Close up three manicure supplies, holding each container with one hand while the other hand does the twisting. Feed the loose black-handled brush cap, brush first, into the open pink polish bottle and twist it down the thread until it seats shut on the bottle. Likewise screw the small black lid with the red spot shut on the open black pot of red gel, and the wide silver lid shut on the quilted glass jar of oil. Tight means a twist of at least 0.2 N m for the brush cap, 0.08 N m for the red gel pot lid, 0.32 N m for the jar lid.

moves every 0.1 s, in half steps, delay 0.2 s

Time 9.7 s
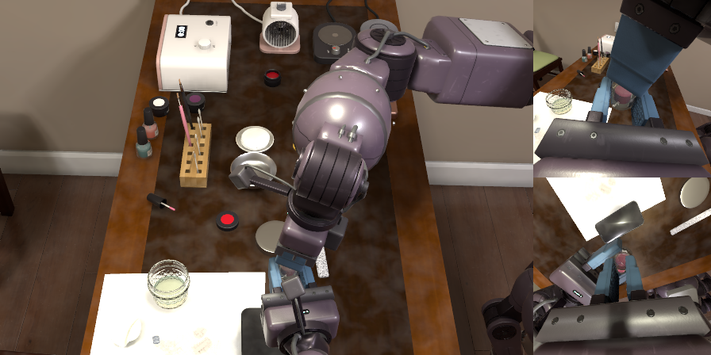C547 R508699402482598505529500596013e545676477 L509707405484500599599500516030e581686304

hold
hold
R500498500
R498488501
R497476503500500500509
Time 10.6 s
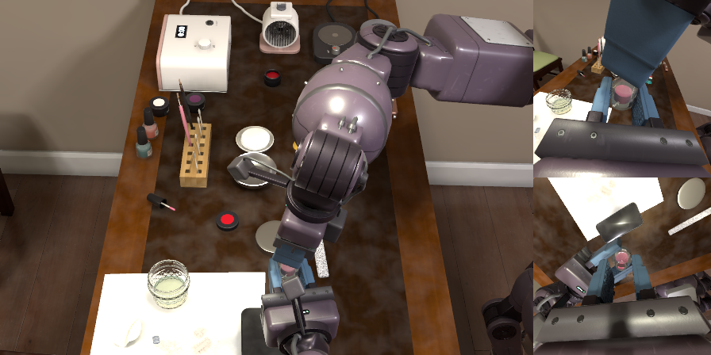C547 R508695402482598505529500596027e546674477 L509707405485500599599500515030e581686304

R429510594503510507500
R428526593503510507500
R433548588503510507500
R436564585503510507500
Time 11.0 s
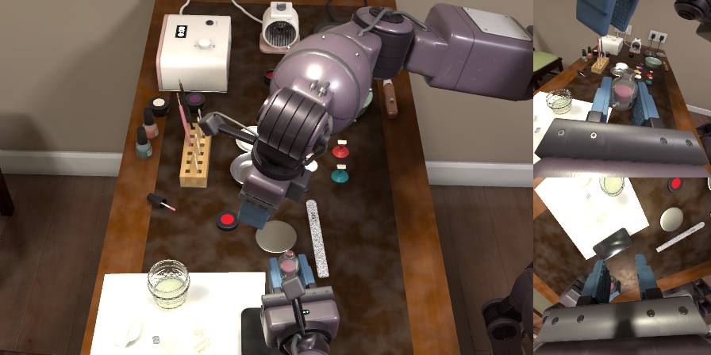C547 R495692420478597508535500594036e544672488 L509707405484500599599500516030e581686304

R437574582503510507500
R438576580503510507500
R440578579503510507500
R438578582503510507500
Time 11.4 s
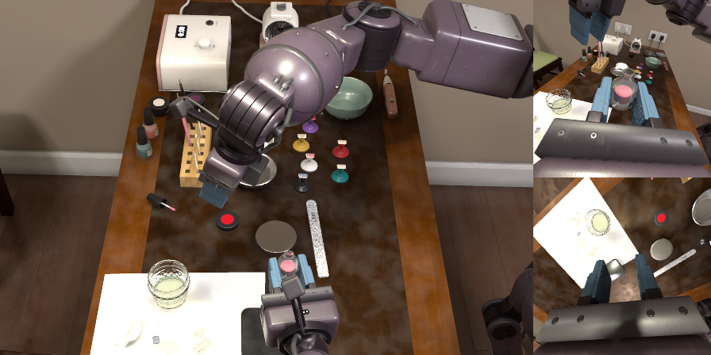C547 R481704438474596512542500591036e542679500 L509707405484500599599500516030e581686304

R438578582503510507500
R438578580506510508500
R440578579506510508500
R441578578503510507500
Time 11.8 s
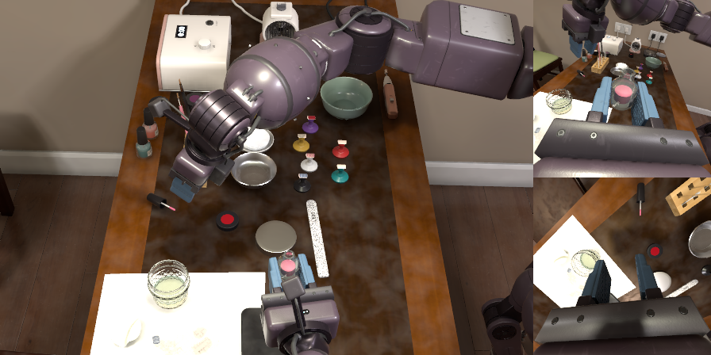C547 R468721456470594516549500587036e542688509 L509707405484500599599500516030e581686304

R445576572502510506500
R453568560504508505500
R468550539
R483532522502502504500
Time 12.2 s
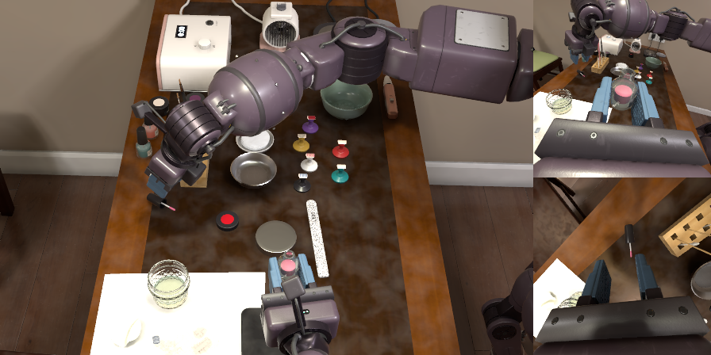C547 R455738472467592522555500583036e542696511 L509707405484500599599500516030e581686304

R492514508
R498504501
hold
hold
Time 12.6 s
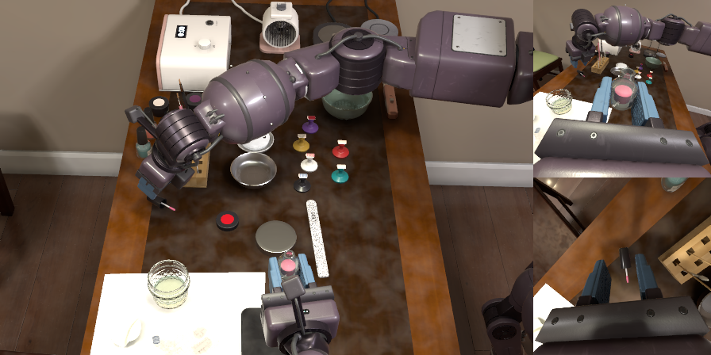C547 R451746479465591524557500582036e542700510 L509707405485500599599500515030e581686304

R500510500
R500522500500502500500
R500536500500504500500
R500544500
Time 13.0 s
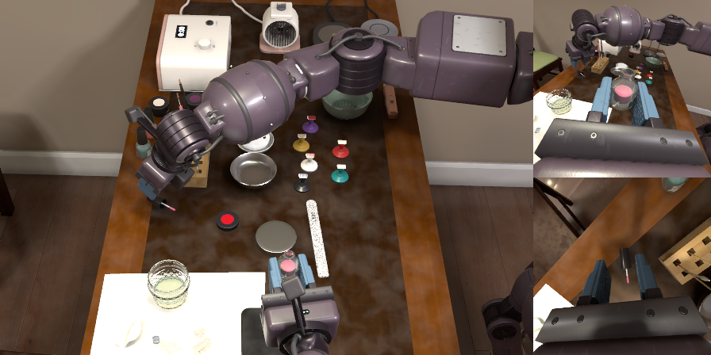C547 R451746478465591524557500582036e542700510 L509707405485500599599500515030e581686304

R503544501499502498500
R501536502
R500524500500502500500
R500514500500502500464
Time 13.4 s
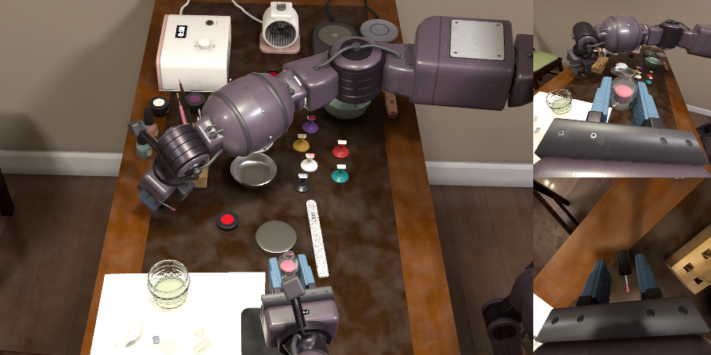C547 R451755479466591525559500581036e542705509 L509707405485500599599500515030e581686304

hold
hold
hold
hold
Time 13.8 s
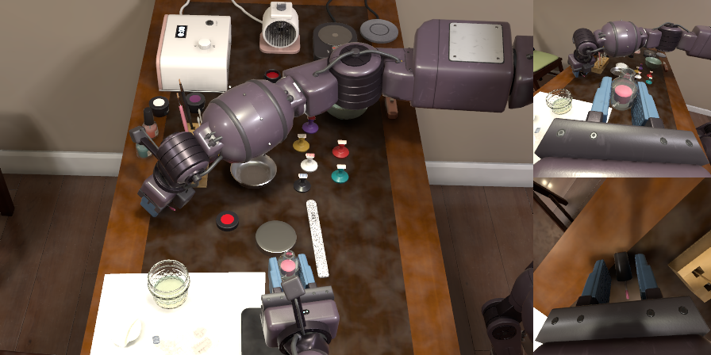C547 R451758479467591525560500580036e542706508 L509707405485500599599500515030e581686304

hold
R500498500
R500492500
R501482497
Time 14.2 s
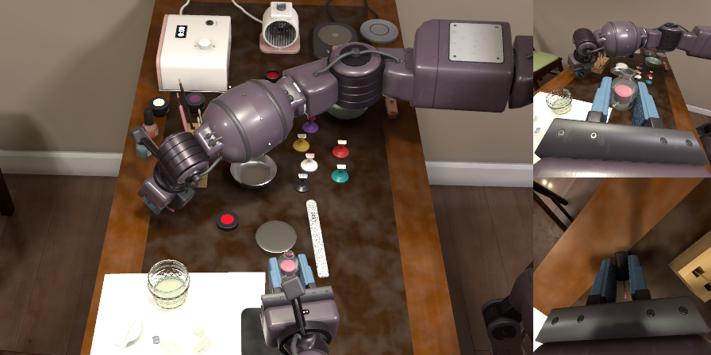C547 R451758479467591525560500580020e542706508 L509707405485500599599500515030e581686304

R511468491500496500500
R524460479500490500500
R546466459500480500500
R569478437500472500500
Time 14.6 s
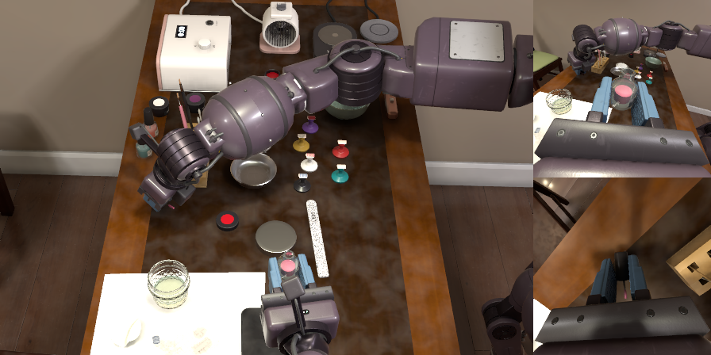C547 R452754478466591525559500581020e542704509 L509707405485500599599500515030e581686304

R586490421500466500500
R596496413500462500500e506504530
R599502409499460498500
R594506414499462498500
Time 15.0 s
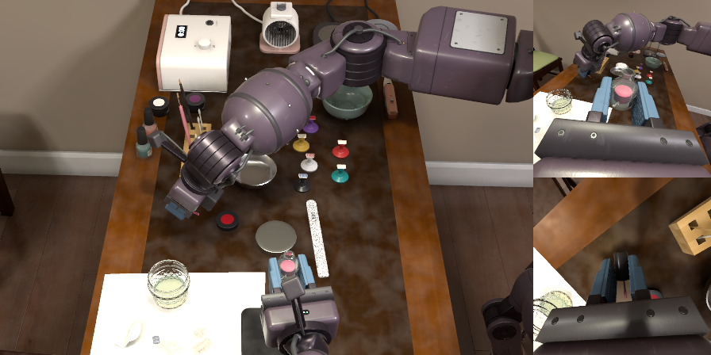C547 R465749465462591518543500590020e543701518 L509707405485500599599500515030e581686304

R577516429499468498500
R557528449500478500500
R531536470500488500500
R512534487499494498500
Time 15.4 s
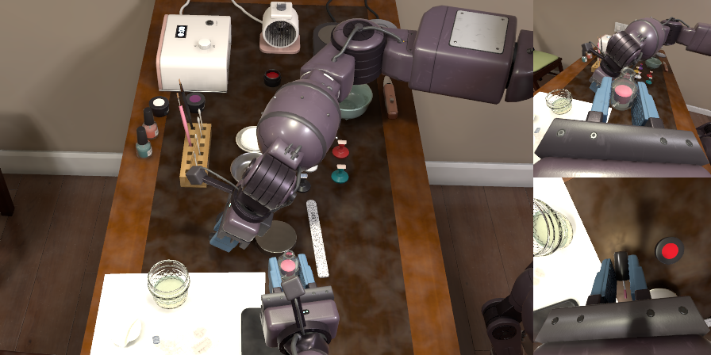C547 R484750448458591507517500599020e543703520 L509707405485500599599500515030e581686304

R503524497
R502514499500500500516
hold
hold
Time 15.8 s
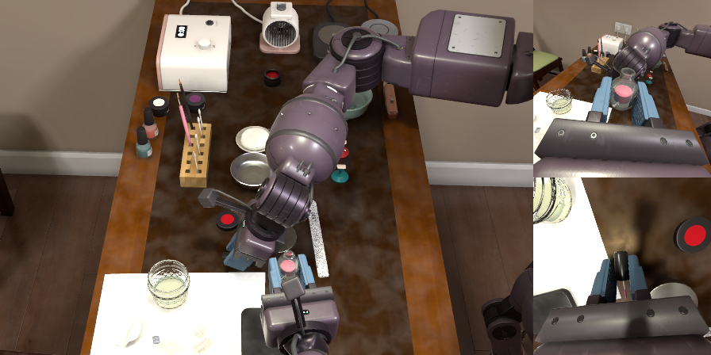C547 R488757444459591505511500599020e543706519 L509707405484500599599500516030e581686304

hold
hold
hold
hold
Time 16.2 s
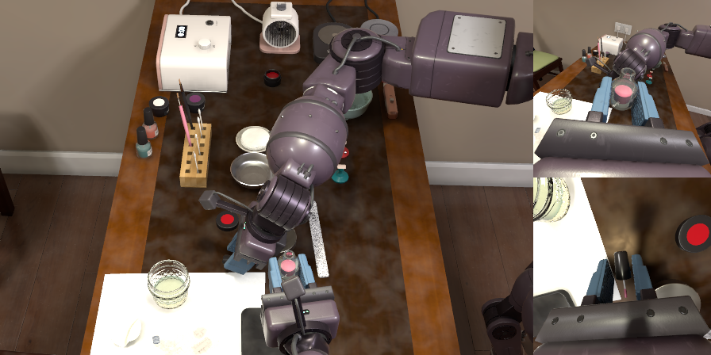C547 R488757444458591505511500599035e543706519 L509707405484500599599500516030e581686304

R498492501
R498484501499500498500
R500474500497500488500
R503472501497500477500
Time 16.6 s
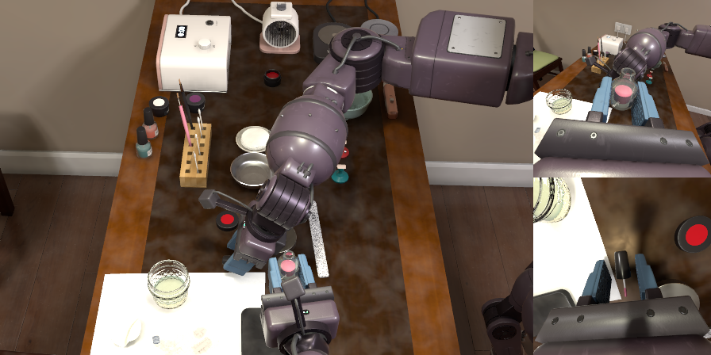C547 R488756444458591505511500599036e543706519 L509707405485500599599500515030e581686304

R501476502497500462500
R500482500497500451500
R500484500494500444500
R504484498493500442500
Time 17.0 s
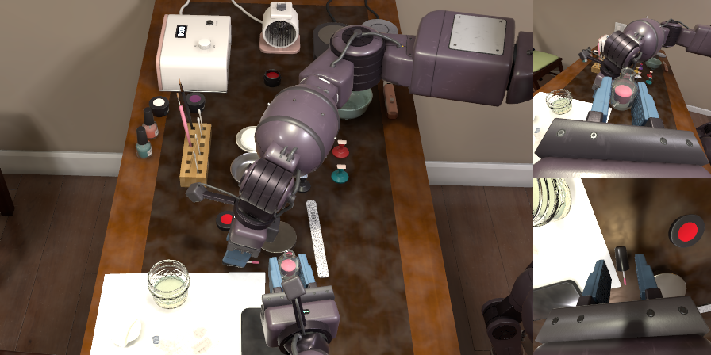C547 R488751444478598503512500599036e543704517 L509707405484500599599500516030e581686304

R504484498494500444500
R502486499496500448500
R500490500497500460500
R500492500498500475500
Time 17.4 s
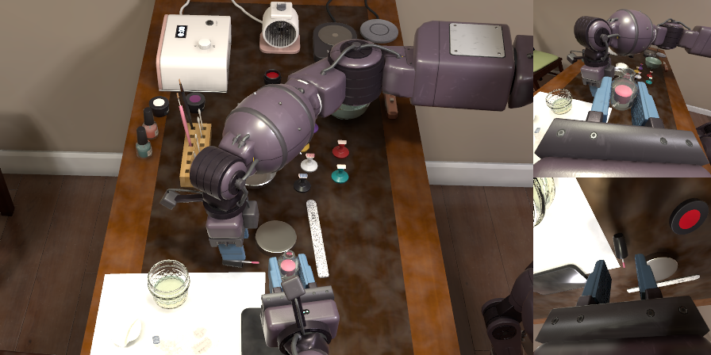C547 R488748444519598497511501599036e541704507 L509707405484500599599500516030e581686304

hold
hold
hold
R500502500500500500500
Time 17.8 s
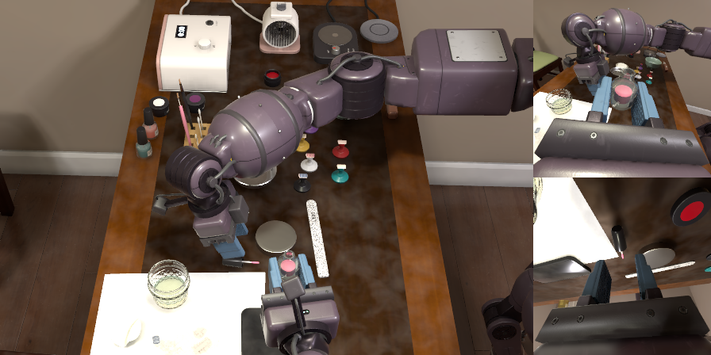C547 R488746444534594496512500599036e541704498 L509707405485500599599500515030e581686304

hold
R500506500
R500514500500502500500
R500528500
R500540500500504500500
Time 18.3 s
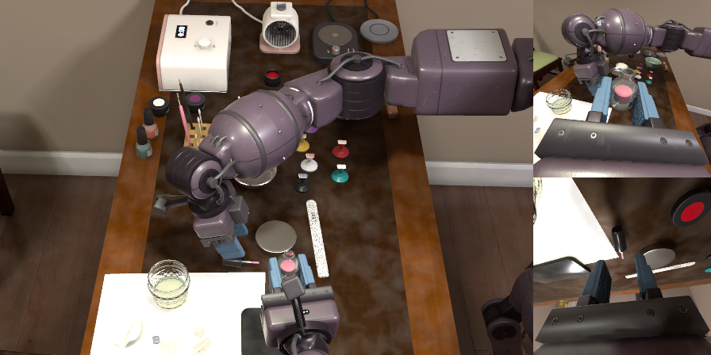C547 R488747444534594496511500599036e541704498 L509707405485500599599500515030e581686304

R499546498500504500500
R499542498500504500500
R499530498
R498518501
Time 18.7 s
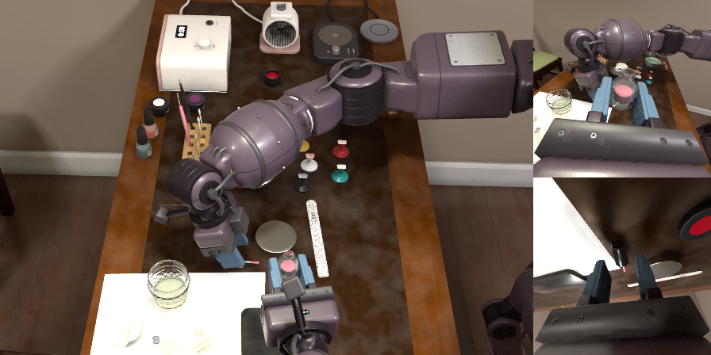C547 R488754444534594495514500599036e541708498 L509707405484500599599500516030e581686304

R500510500500500500464
hold
hold
R500504500502500499500
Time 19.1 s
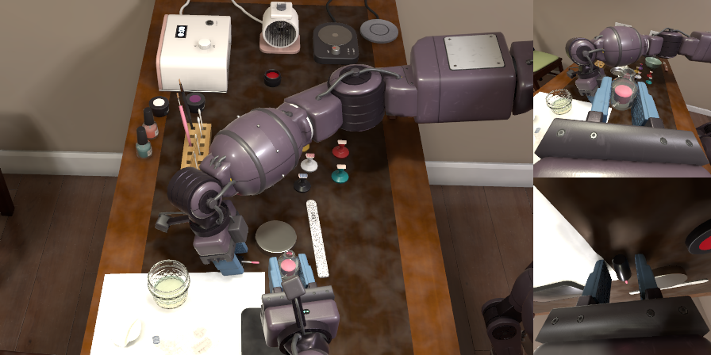C547 R488758444534594494515500599036e542710497 L509707405485500599599500515030e581686304

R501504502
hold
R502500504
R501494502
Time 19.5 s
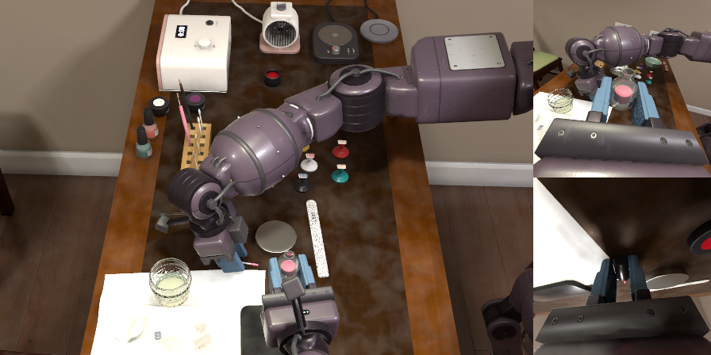C547 R488758443534594495515500599020e542710497 L509707405485500599599500515030e581686304

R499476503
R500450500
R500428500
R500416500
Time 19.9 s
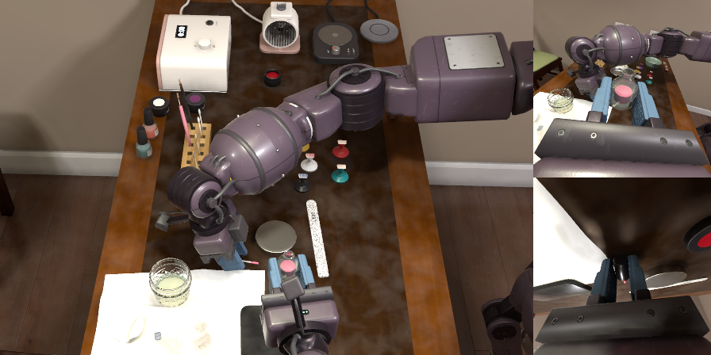C547 R488757444534594495515500599020e541709497 L508707405485500599599500515030e581686304

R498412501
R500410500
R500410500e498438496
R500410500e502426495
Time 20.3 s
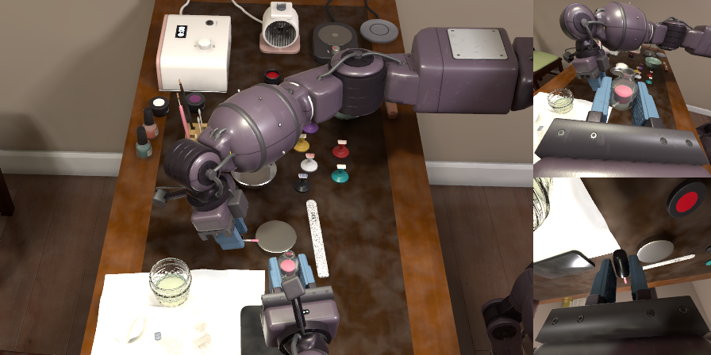C547 R488740444534594495515500599021e541701498 L509707405485500599599500515030e581686304

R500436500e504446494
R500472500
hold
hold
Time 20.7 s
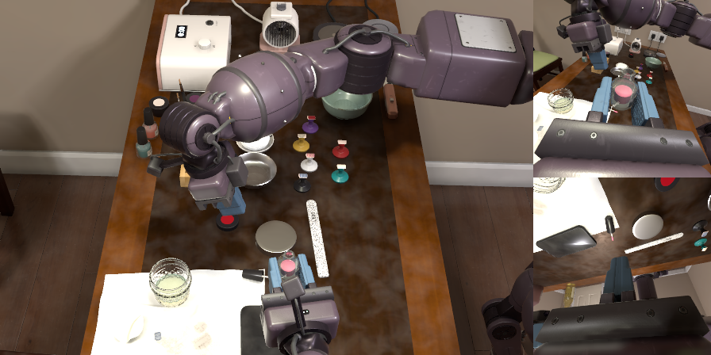C547 R488722443534594495515500599000e541688497 L509707405485500599599500515030e581686304

R505506496501502502534
R511516491500502504500
R516538487500504506500
R520554481501506508500
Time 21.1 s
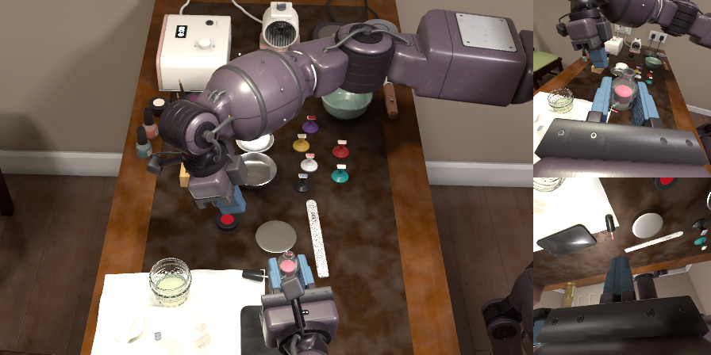C547 R488722443534594495515500599000e541688497 L509707405485500599599500515030e581686304

R525562477502508510500
R527566476503510512500
R526564479500508511500 L500498500
R518558482501506508500
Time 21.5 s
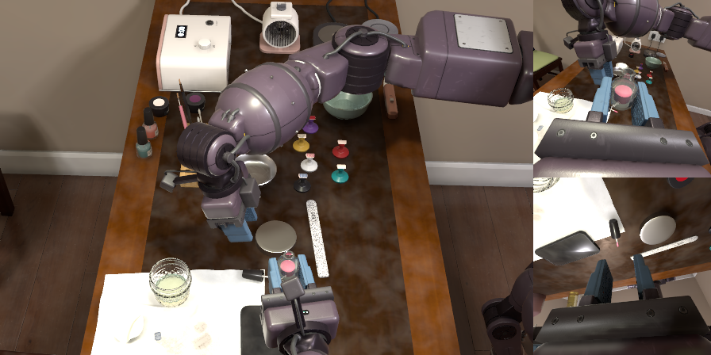C547 R492731440529595495519500598032e541693502 L508707405485500599599500515030e581686304

R511542489500504504500
R506526493
hold
R502504499
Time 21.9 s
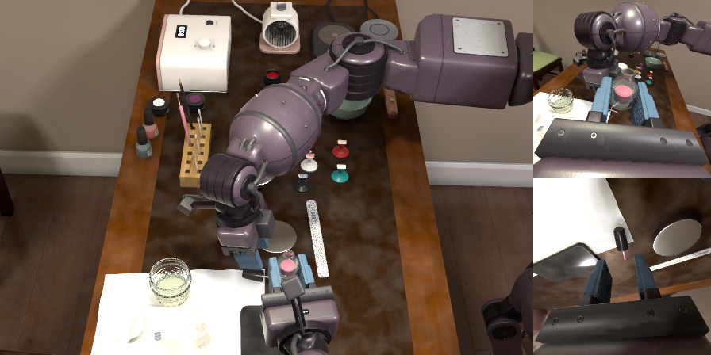C547 R496745435522597495524500597034e541699504 L509707405485500599599500515030e581686304

hold
hold
R499510503
R499522503
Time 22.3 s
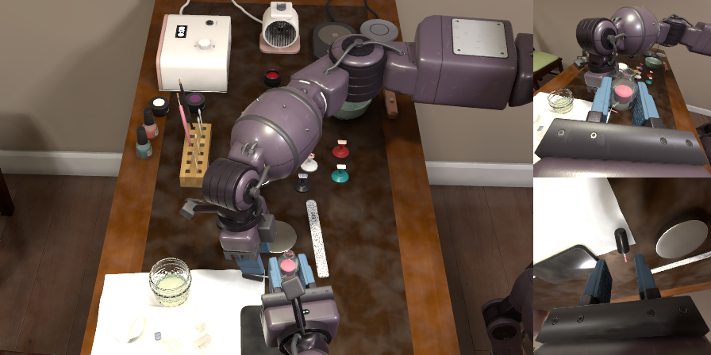C547 R497746435522597494524500597034e541700505 L509707405485500599599500515030e581686304

R497538503
R496546502
R498544501
R501534502
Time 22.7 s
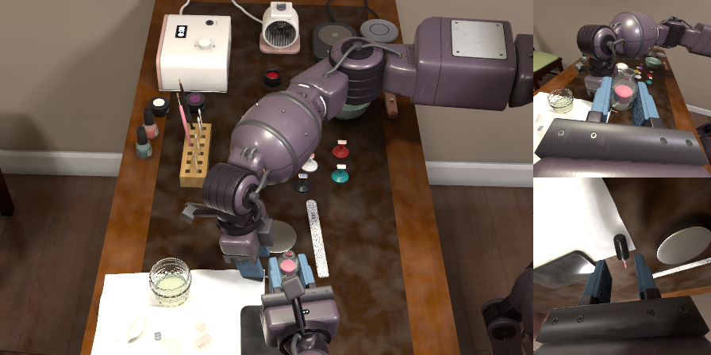C547 R497749436522597494524500597034e541702505 L509707405484500599599500516030e581686304

R502520499
R502512499500502500466
hold
hold
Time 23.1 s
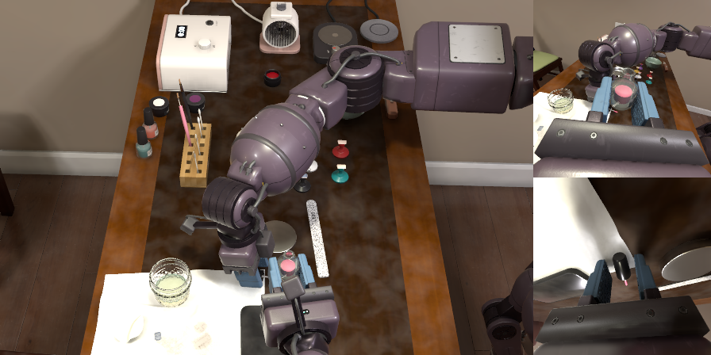C547 R496757436522597494524500597034e541706504 L509707405485500599599500515030e581686304

hold
hold
hold
hold
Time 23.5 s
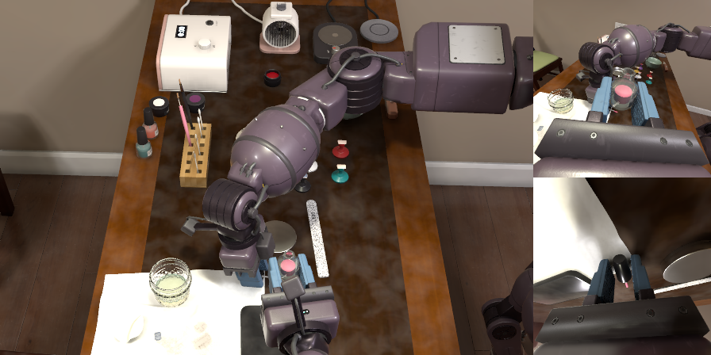C547 R497758436522597494525500597020e541706504 L509707405485500599599500515030e581686304

R500492500
R500482500
R500462500
R500444500
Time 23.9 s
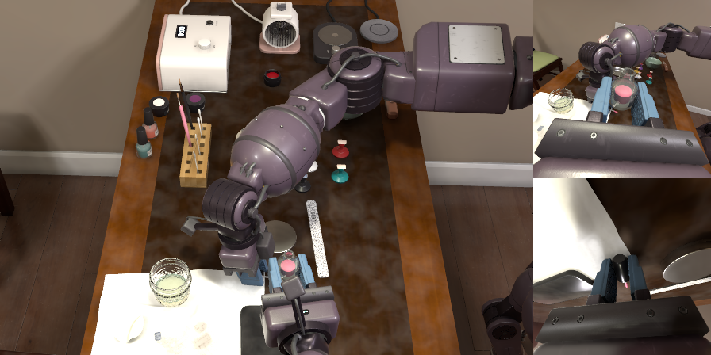C547 R497758436522597494525500597020e541706504 L509707405485500599599500515030e581686304

R500426500
R500418500502500499500e499450498
R498412501
R498410501
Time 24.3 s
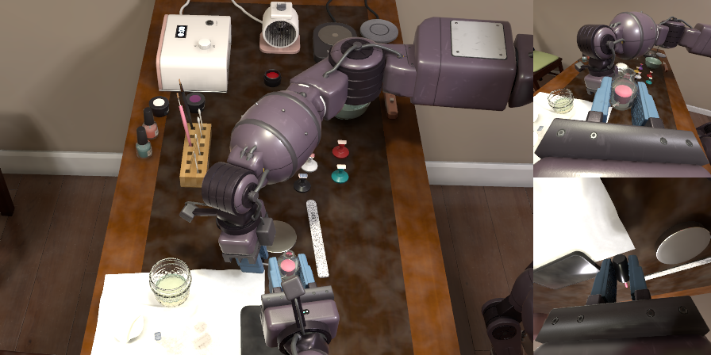C547 R497747436522597494525500597020e541700505 L509707405485500599599500515030e581686304

R500412500500500500500
R500412500
R502412499501498502500
R501414497502496504500
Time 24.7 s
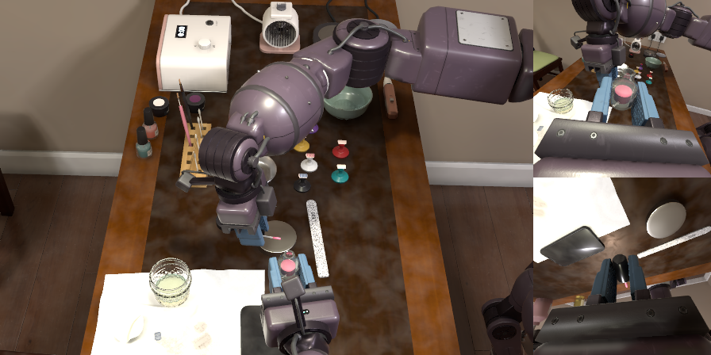C547 R496728436522597494525500597020e541690504 L509707405485500599599500515030e581686304

R502426490504490516500
R504438483505482528500
R506450474505472543500
R507460465505464554500
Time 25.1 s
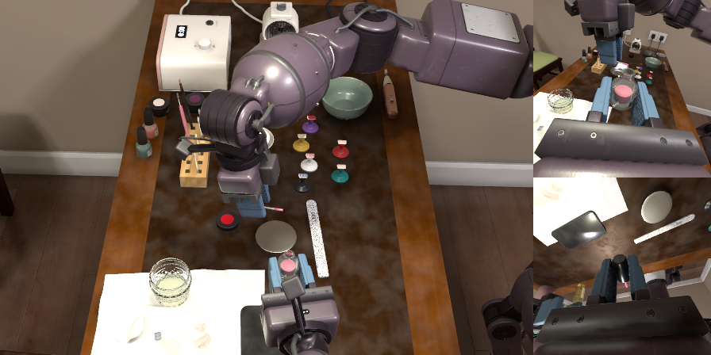C547 R496712436520598495523500597020e542680502 L509707405485500599599500515030e581686304

R509466459502460562500
R510466457496458564500e511464526
R510464455490458565500
R512462452487458562500
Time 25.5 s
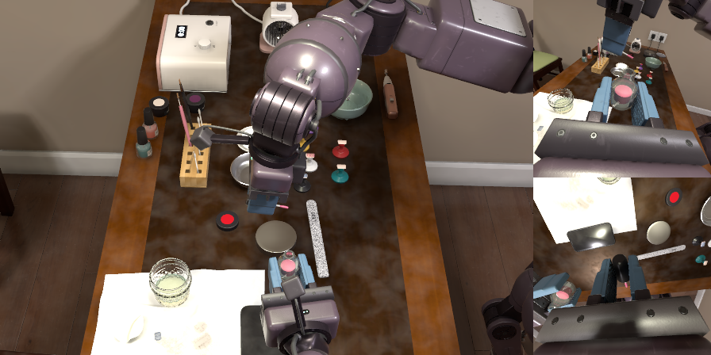C547 R498701428480598500498500600020e544672504 L509707405485500599599500515030e581686304

R514462451481458560500
R514460451477458559500
R518458449472458557500
R520458449467458557500
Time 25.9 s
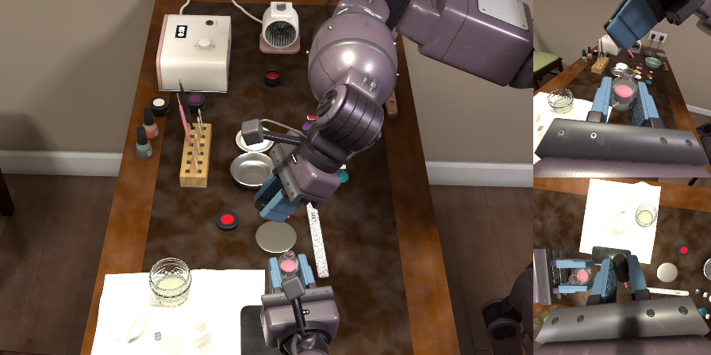C547 R500694419445582484471500596020e546668511 L509707405485500599599500515030e581686304

R521460450463460552500
R520464455463462546500
R517478463468468537500
R513494473476476525500
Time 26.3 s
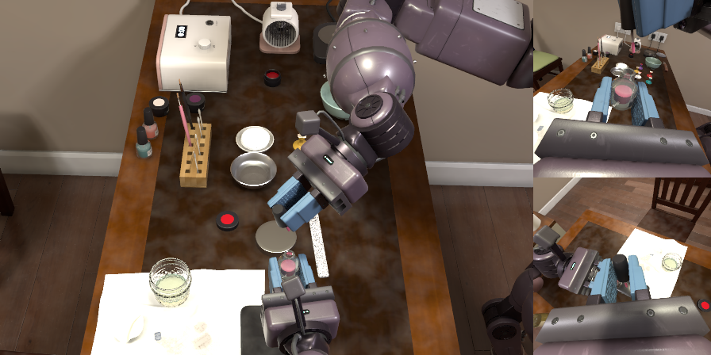C547 R504684407427541446441500581020e545674517 L509707405485500599599500515030e581686304

R507508486486488514500
R502512495493496505500
R499508498
hold
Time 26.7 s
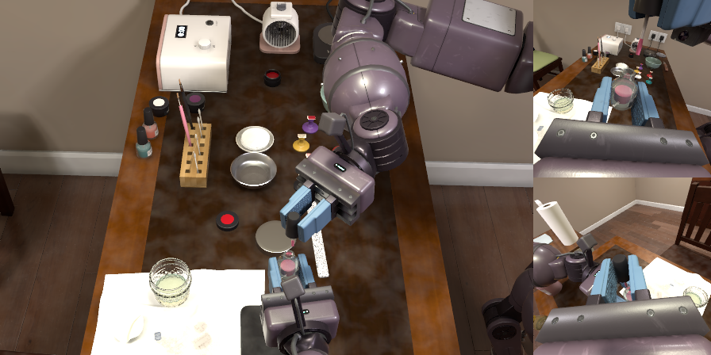C547 R507682401432516429428499569020e544685520 L508707405485500599599500515030e581686304

R498502501500500500500
hold
hold
R500502500501500502500
